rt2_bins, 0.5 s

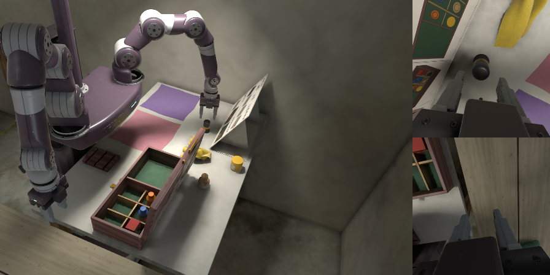R 185 -435 244, 0 -1 -100, 1 -100 1, 42. L 372 405 99, 1 0 -100, -94 -34 -1, 58. Base. Camera 718 -823 1060, -20 73 -66, 93 35 11

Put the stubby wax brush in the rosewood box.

0 128 128 128 128 128 128 141 129 128 116 128 128 128 98 128 128 128
